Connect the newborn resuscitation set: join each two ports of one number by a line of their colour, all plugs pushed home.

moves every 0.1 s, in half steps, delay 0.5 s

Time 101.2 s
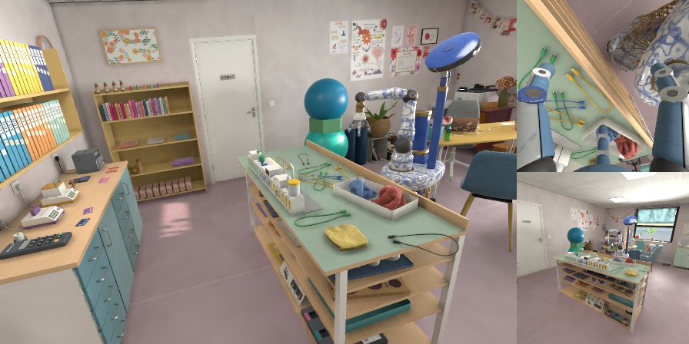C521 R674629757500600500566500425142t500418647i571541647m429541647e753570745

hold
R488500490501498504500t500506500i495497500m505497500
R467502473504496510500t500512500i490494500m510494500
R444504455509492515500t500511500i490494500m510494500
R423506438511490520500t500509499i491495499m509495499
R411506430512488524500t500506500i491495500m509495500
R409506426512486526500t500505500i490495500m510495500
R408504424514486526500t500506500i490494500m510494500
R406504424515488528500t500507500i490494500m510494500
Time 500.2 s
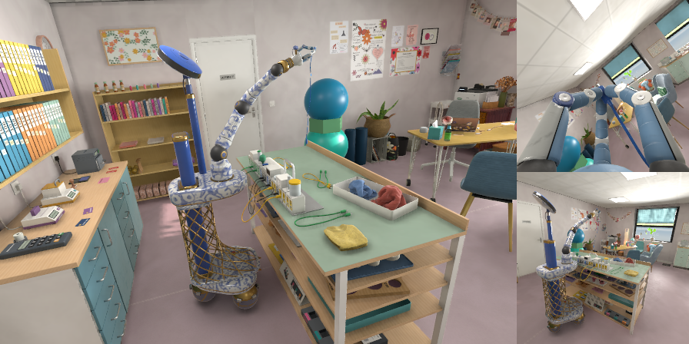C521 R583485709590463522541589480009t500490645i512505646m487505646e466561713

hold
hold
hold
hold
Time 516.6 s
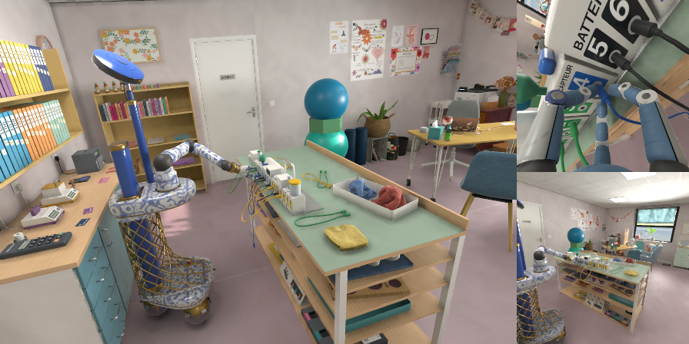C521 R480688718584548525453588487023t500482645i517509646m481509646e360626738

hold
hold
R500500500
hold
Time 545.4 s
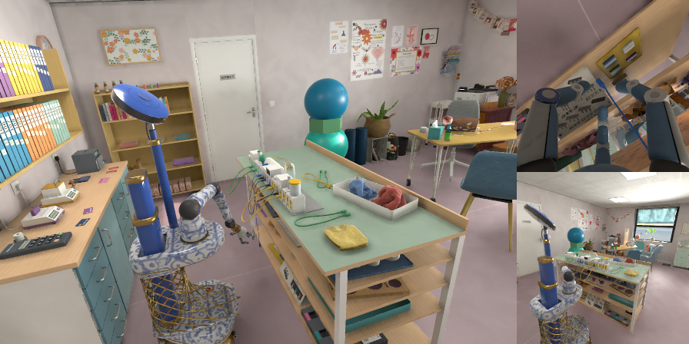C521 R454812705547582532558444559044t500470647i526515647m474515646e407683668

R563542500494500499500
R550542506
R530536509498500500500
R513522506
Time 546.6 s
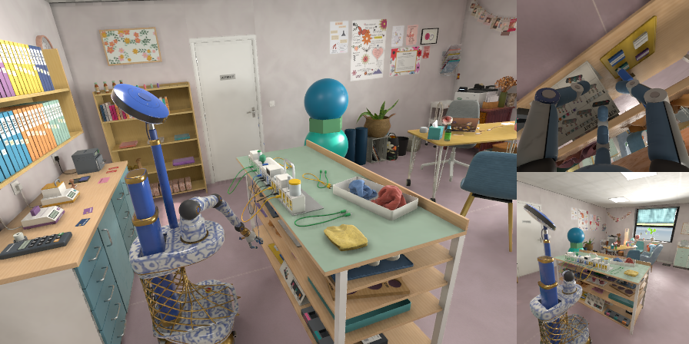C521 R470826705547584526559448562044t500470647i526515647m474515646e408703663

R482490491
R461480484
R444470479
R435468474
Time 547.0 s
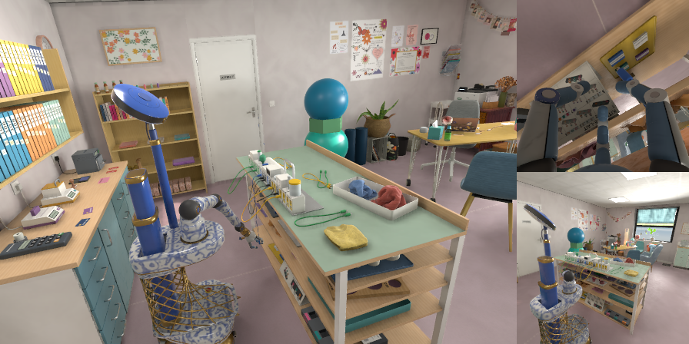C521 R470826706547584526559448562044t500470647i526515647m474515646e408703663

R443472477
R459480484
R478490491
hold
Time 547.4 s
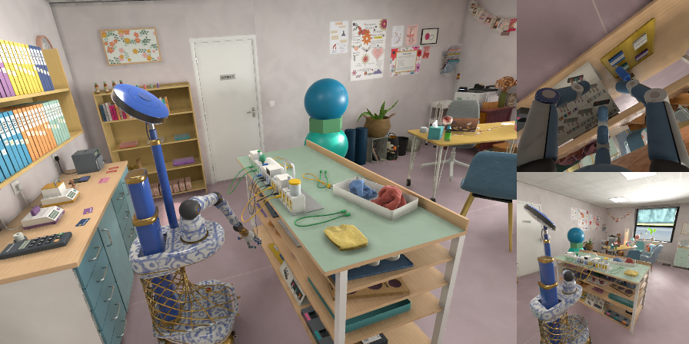C521 R466824704547584527559447562044t500470647i526515647m474515646e409697665

hold
hold
hold
hold
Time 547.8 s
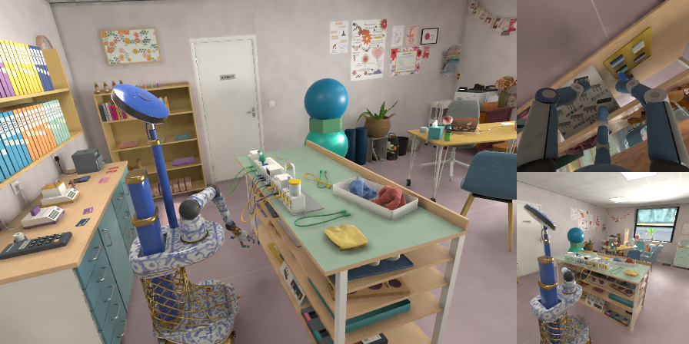C521 R455818700547584527558447562044t500470647i526515647m474515646e405687668

hold
hold
hold
hold
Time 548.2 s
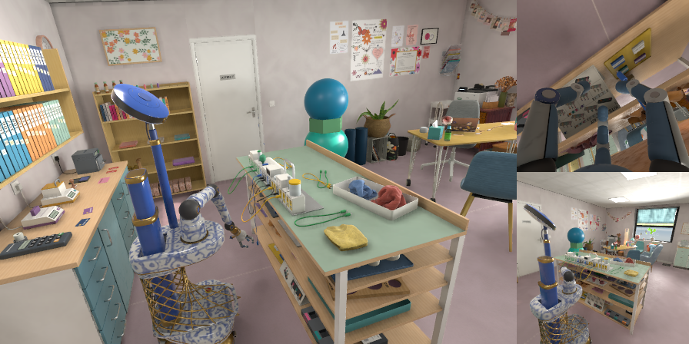C521 R453817699547584527559448562044t500470647i526515647m474515646e405686668

hold
hold
hold
hold
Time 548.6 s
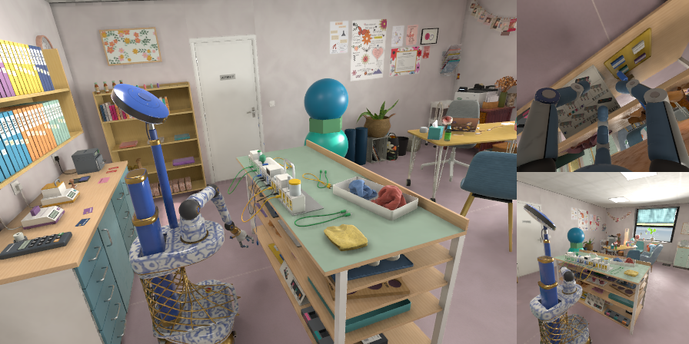C521 R453817699547584526559448562044t500470647i526515647m474515646e405686668

R506496501501490496500
R512494502503480493500
R517492505505470491500
R519490507506462489500
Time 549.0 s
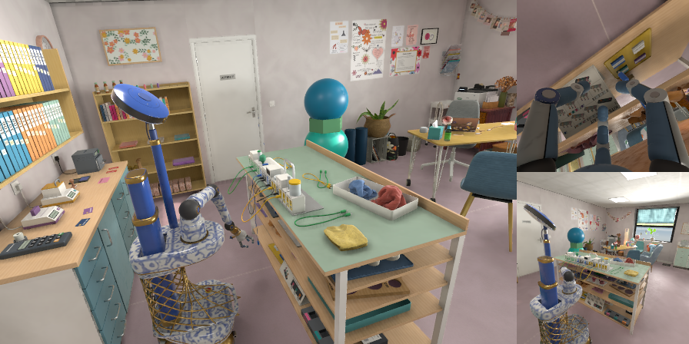C521 R453817699547584526559448562044t500470647i526515647m474515646e405686668

R521488507508460489500
R519488507508462489500
R513490504507468491500
R509494503505478493500
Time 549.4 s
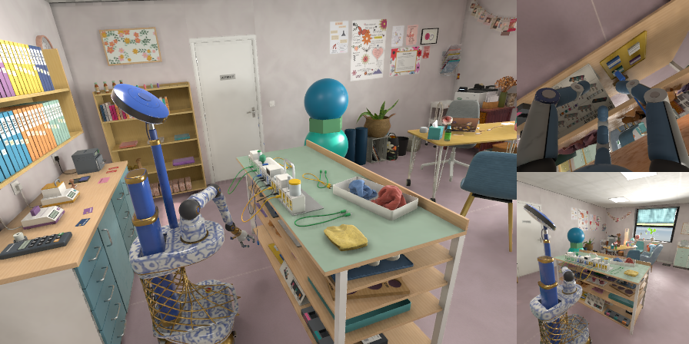C521 R454817700547583531552446565044t500470647i526515647m474515646e408686668

R506498501502490498500
R502500500500496500500
hold
hold
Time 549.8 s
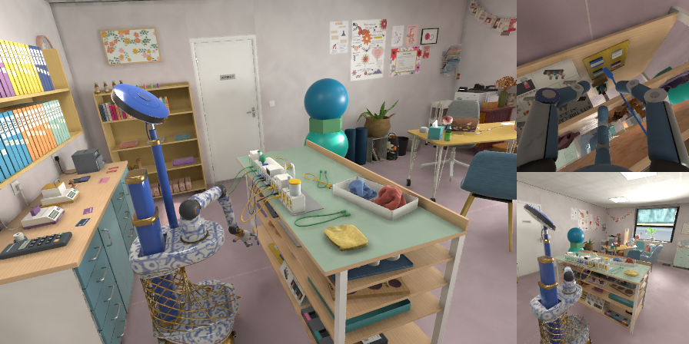C521 R459814702542576550524437574044t500470647i526515647m474515646e417686665

R511512516497502509500
R521526531493502517500
R527536540491502520500
R527540542491502520500
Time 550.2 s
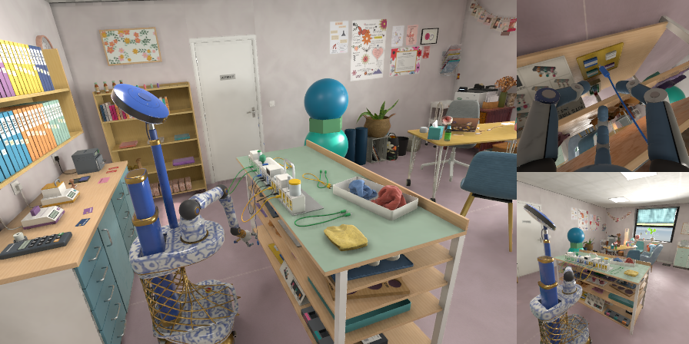C521 R460813703540574554518436575044t500470647i526515647m474515646e420687664

R522536533494502513500
R516530522
R508518511
hold
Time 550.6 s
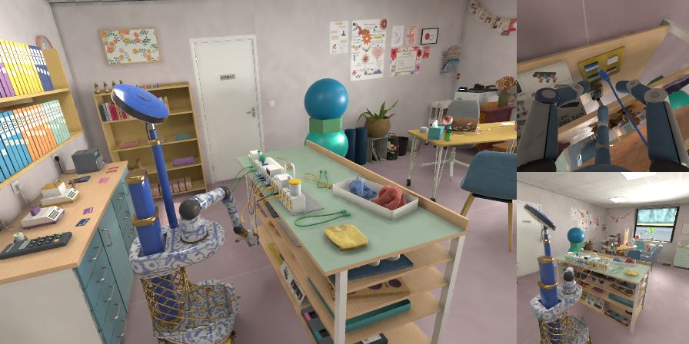C521 R462816706535578552522439576044t500470647i526515647m474515646e424688662

hold
hold
R503508508500500502500t500503500i498498500m502499500
R506518511t500508500i493496500m506496500
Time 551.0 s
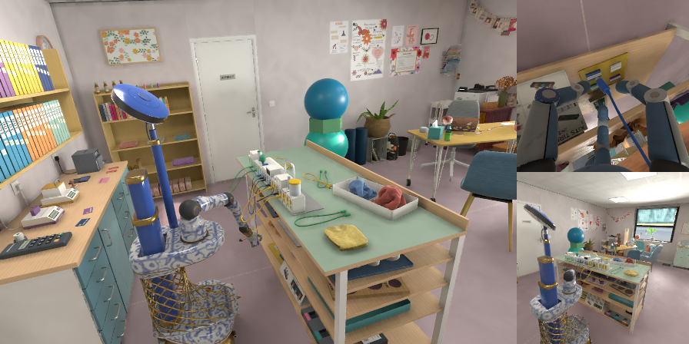C521 R467825714528583548529445578044t500470647i526515647m474515646e429698657

R506520511498500502500t500513500i490494500m510494500
R506516511t500513500i489494500m510494500
Rt500512500i489494500m511494500
Rt500506500i495497500m505497500
R500500500t500504500i495497500m505497500
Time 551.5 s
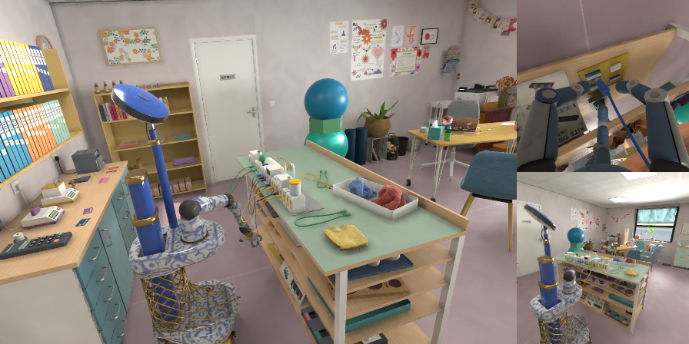C521 R467826715528583548529445578043t500471647i526515647m474515646e430700656

Rt500507496i490494494m510495494
Rt500514492i482490488m518490488
Rt500514492i481490488m518490488
Rt500511493i483492489m516492490
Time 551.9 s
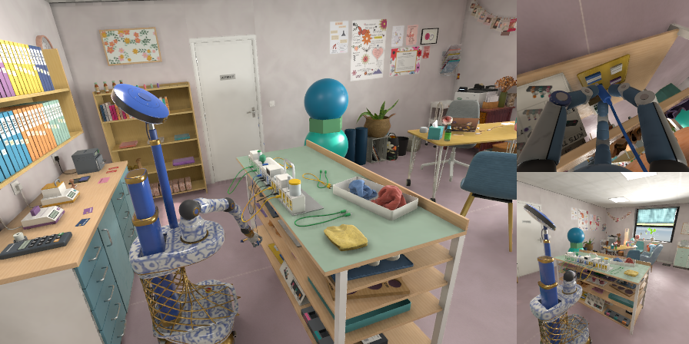C521 R469829717527584548530446578016t500486647i514508647m485509647e430706653

Rt500512493i481491488m518491489
Rt500513493
Rt500515491i479490486m521489486
Ri478490485
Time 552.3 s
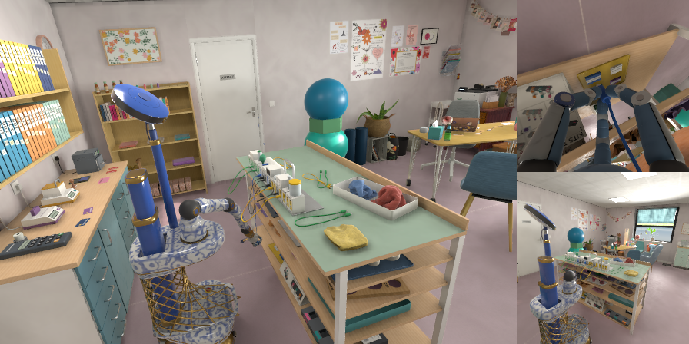C521 R469829717527584548530445578009t500489646i512506647m488507646e430706653

R498496500
R489474498t500515491i477490485m522489485
R476448492500498500500t500516491m523489485
R464422488491488495500
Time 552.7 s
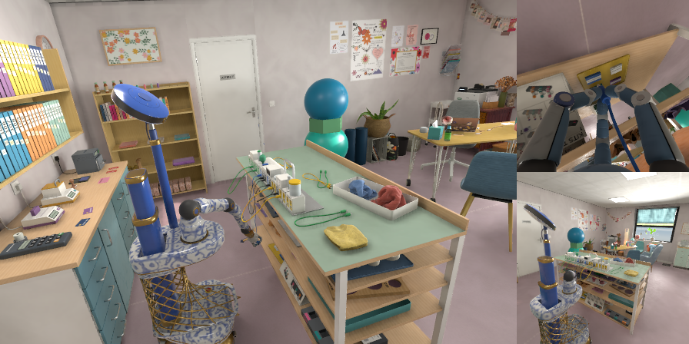C521 R469829717527584548530445578009t500490646i512506646m488506646e430706653

R453404485480474491500i476489484m524488484
R445394485472460488500
R442394483465452485500
R442396483461448484500
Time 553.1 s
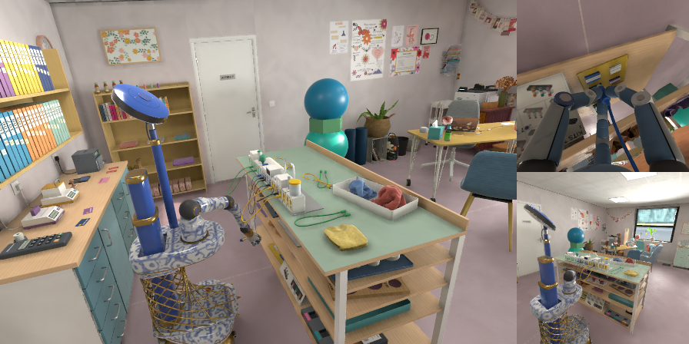C521 R467825716527583548529445578008t500490645i512506646m488506646e429703655

R441394483461448484500t500515491i476490484m523489484
R441392483461448484500
R442392481461446482500
R444390479464448480500
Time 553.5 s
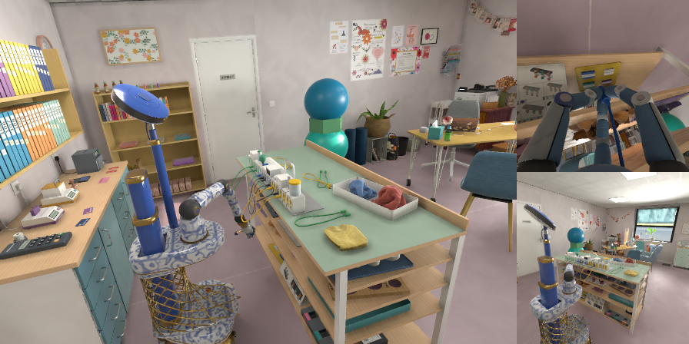C521 R455805713522588541506457590008t500490645i512506646m488506646e424677663

R445386477468450479500
R453384473470452479500
R461384470472452476500
R468382465472454476500
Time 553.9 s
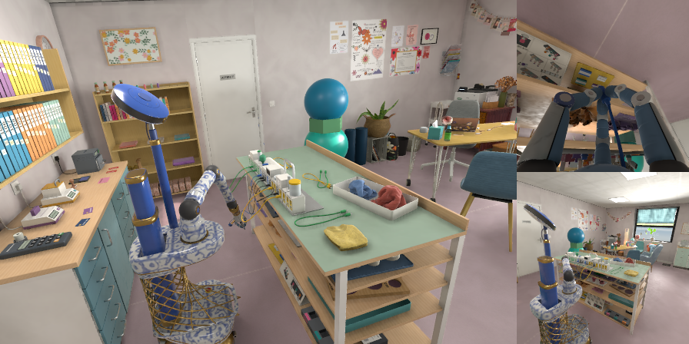C521 R442782708520595524464484592008t500490645i511506646m488506646e411652664

R477382459472454476500
R489384455472456476500
R496382452472456476500
R504384449470458477500i475491484m524489484
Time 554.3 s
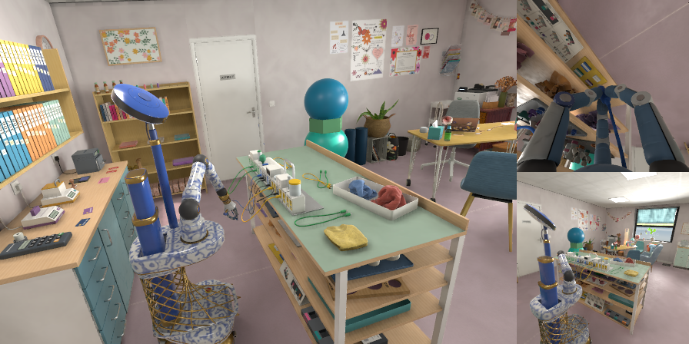C521 R431758702529595512432511572008t500490645i511506646m488506646e397631658

R512386447469460475500t500517490i477488484m523488484
R516386447471462474500
R519386446471462474500
R530388448471462474500
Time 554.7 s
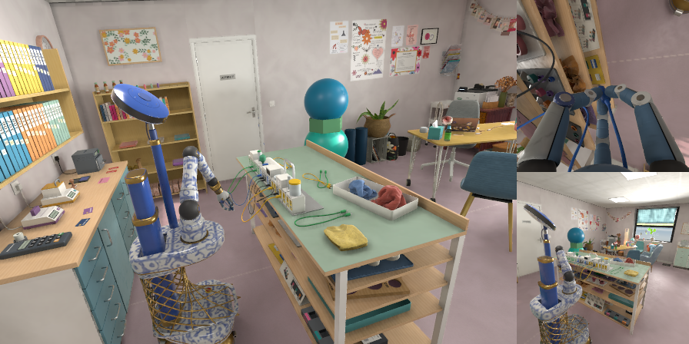C521 R428732693542591507416536540008t500490645i511506646m488506646e388612643

R543392454471464474500
R564400467471466474500
R584416482473466472500
R604444503473472470500
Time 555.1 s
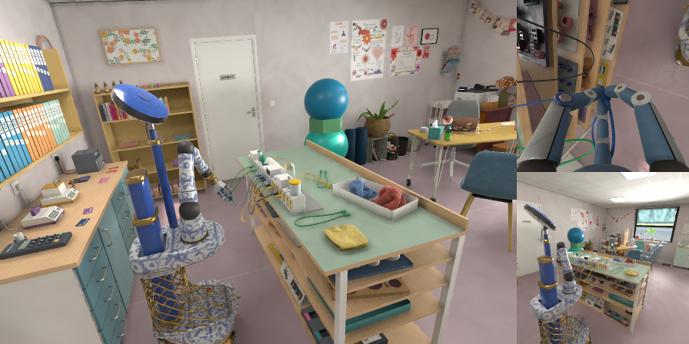C521 R430707681555583504417555504008t500490645i512505646m488506646e388599624

R615468522474480468500
R621486535474486464500
R620498537475490460500e508534596
R611514536477494461500
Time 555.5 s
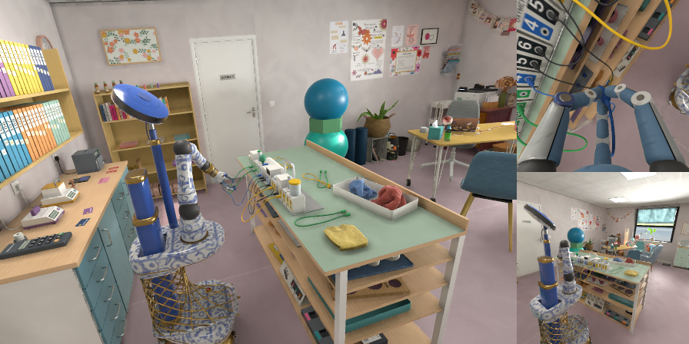C521 R442685673568573506432567470008t500490645i512505646m488506646e390592605

R595526533483494468500
R564538522491496481500
R534542511
R513528506
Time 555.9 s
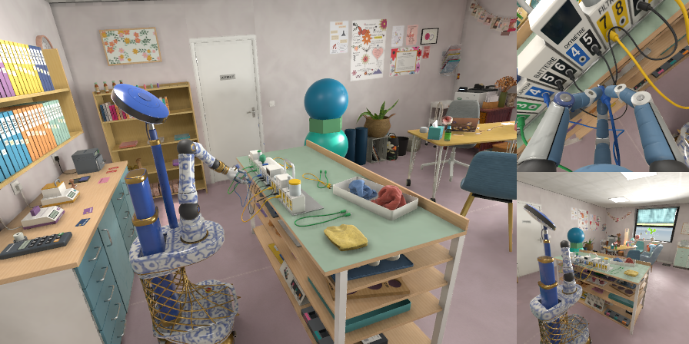C521 R467679677582556504454571447008t500490645i512505646m488506646e393594611

R504510501
hold
hold
hold
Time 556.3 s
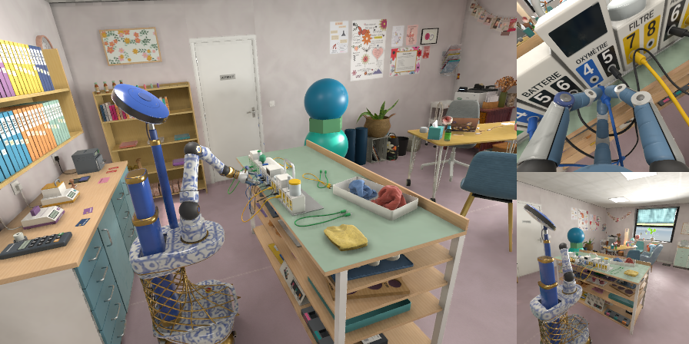C521 R484684683591542501467572438008t500490645i512505646m488506646e395603630

hold
hold
hold
hold
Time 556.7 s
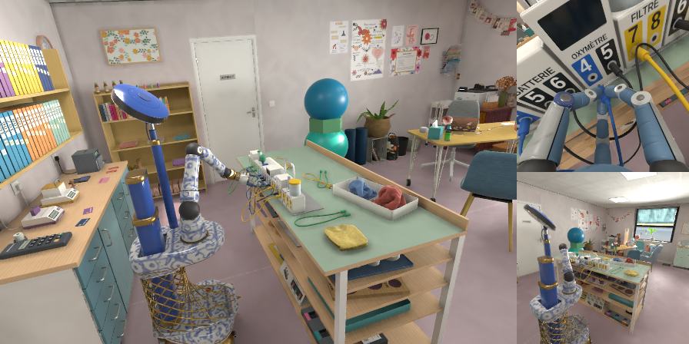C521 R486688683591541501468572439008t500490645i512505646m488506646e396605634

R513498506501496494500
R524496508504494487500
R521498507507496493500
R515498504508498499500
R512496502512500502500
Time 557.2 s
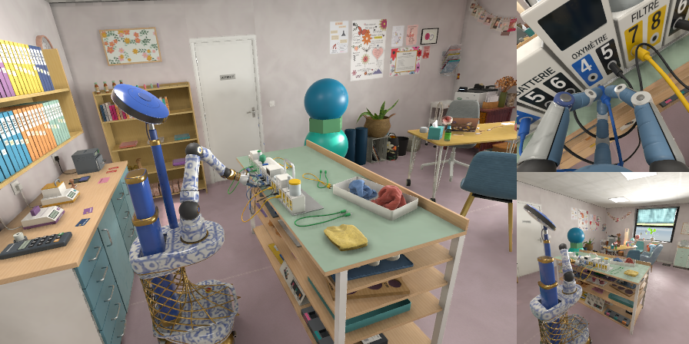C521 R486688683591541502469572439008t500490645i512505646m488506646e396605634

R511498502515500506500
R511498502517500505500
R511498502519500507500
R512498500530500509500
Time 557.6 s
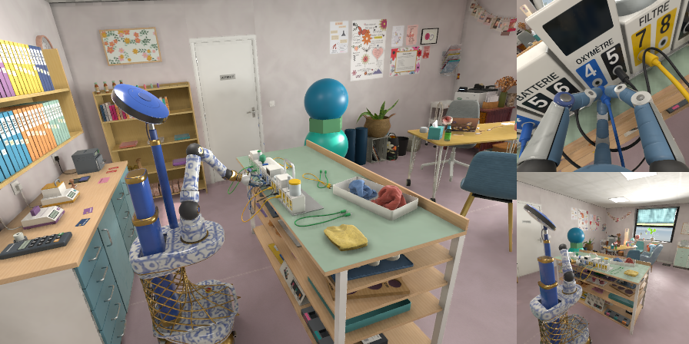C521 R489688685593536505474575440008t500490645i512505646m488506646e397607636

R514498500541500514500
R516500501540498512500
R516500501528498508500
R515502506493500497500i476487484m523485484
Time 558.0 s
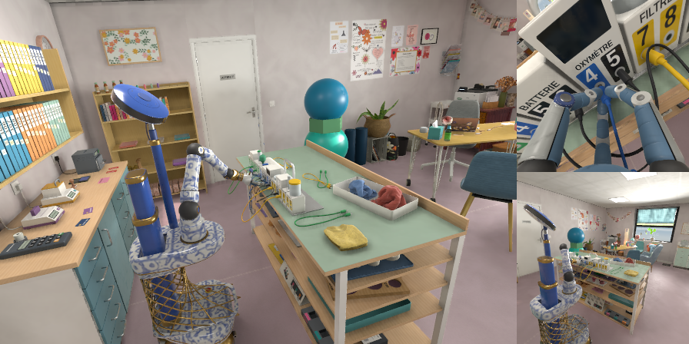C521 R491687685592538508472580447008t500491645i512506646m488507646e398606634

R511502508459500486500t500516490i475486483m524485483
R508502509444500481500
R508504509442500479500t500516490
R508504509448500482500
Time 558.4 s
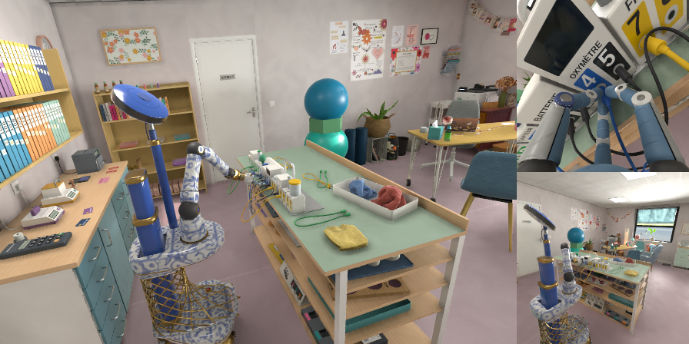C521 R492687685589542519465589470008t500492645i512506645m488508646e400603629

R509504507465500487500
R511500504504500499500
R512498500540500512500
R514498498556498517500
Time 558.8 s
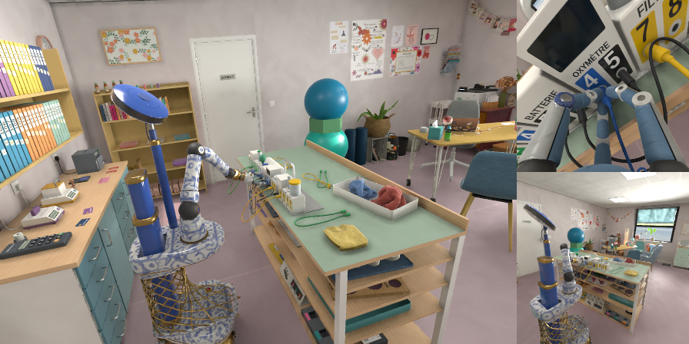C521 R493687686591539511471583452008t500492644i511507646m488507646e399606634

R514498498558498517500t500516490i474486481m524484482
R514500500547500515500e506486477
R514500500530500509500i472489482m523481482
R513502504495500497500t500517490i471489482m524480481
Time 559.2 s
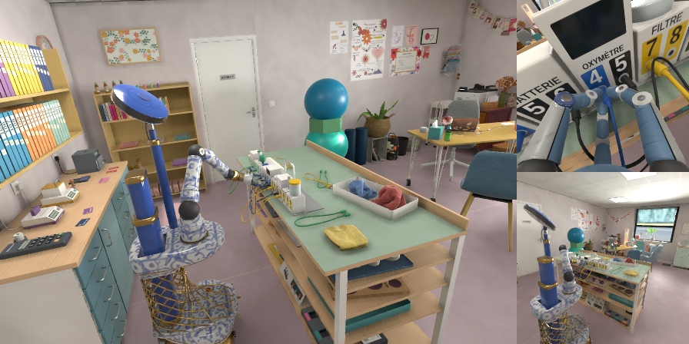C521 R493687686594534503476573436008t500492644i512508646m488507645e398609638

R511502506467500487500t500517489i471489481m524479480
R511502506465500487500i471489481
R513502506476500492500
hold
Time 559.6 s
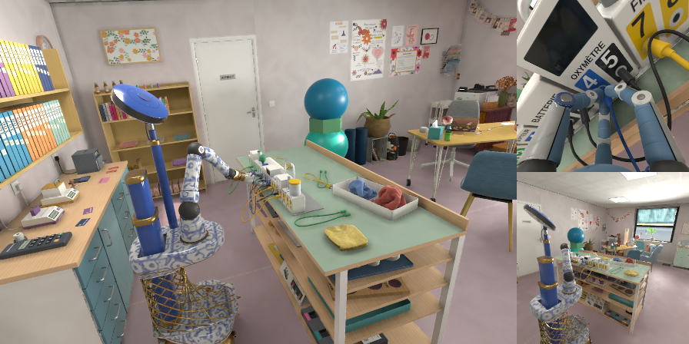C521 R493687686590540518467589468007t500493644i513505645m489509645e400604631

Rt500517489i473484480m527484480
R513502504500500498500
hold
R511502504t500513492i478488486m521487486
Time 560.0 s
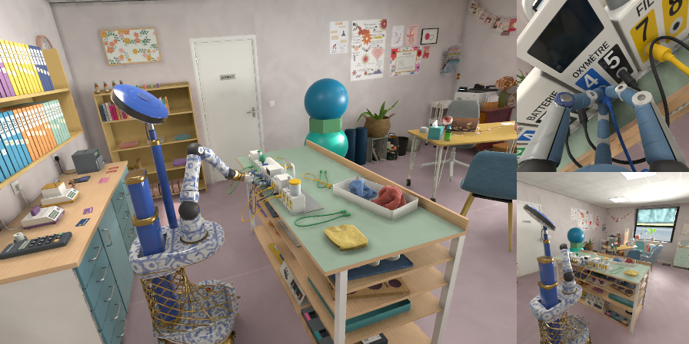C521 R493687686592538513471585457007t500493644i512506645m488508645e398606634

R506502501t500505497i492496496m508495496
R502502500t500499500i500501500m499500500
R500502500t500499500i501501500
R500502500t500499500i501501500m499501500
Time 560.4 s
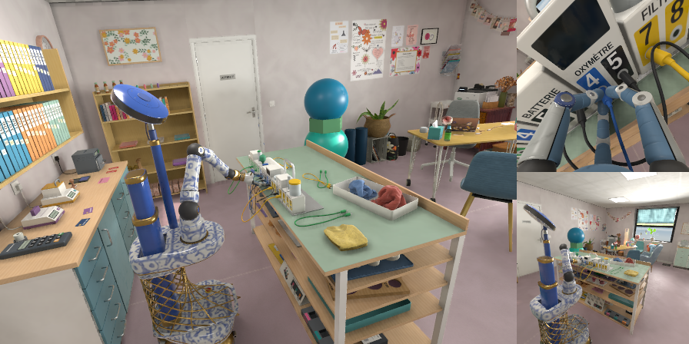C521 R493687686592537511472584453007t500493644i512507645m488508645e398607635

R498500498t500498500i501501500m499501500
R492498499t500493500i504503500m495503500
R482494499t500489501i505504500m494504500
R471490497i504502500m496502500
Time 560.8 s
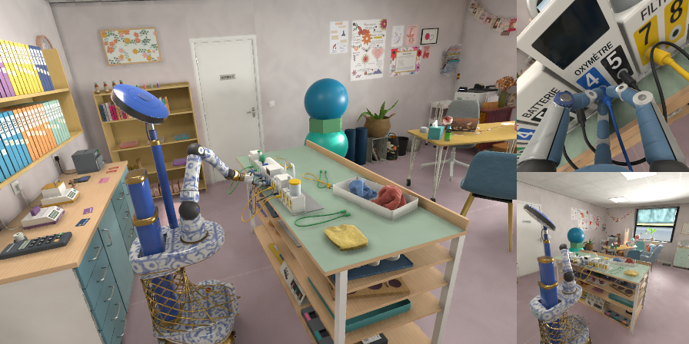C521 R493687686592537511473584453010t500491644i513507646m487508646e398606635

R460486492t500495502
R450480492t500498501i501500501m500500501
R448480492
R454482493
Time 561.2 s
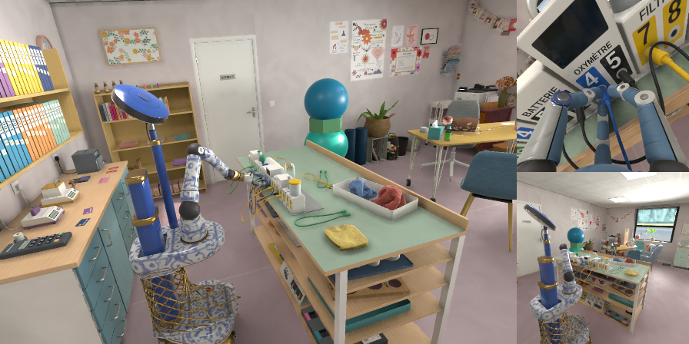C521 R492687686592536511473584453016t500488644i515509646m485509646e398606635

R473490496
hold
R500500500
hold
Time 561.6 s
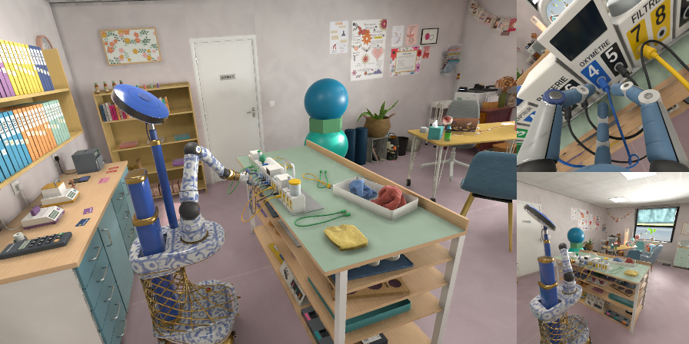C521 R484684685592536512473584452028t500478646i519511646m481511646e394603630

hold
R500494500e496494503
R500484500e496484503
R500474500e498474502
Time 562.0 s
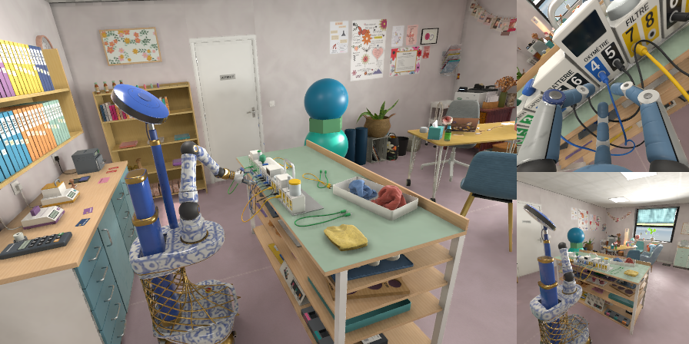C521 R477681684593536512473584452028t500478646i519511647m481511647e392601626

R500464500e500464500
R500454500e502458498
R500448500e501456494
R500454500e499458496
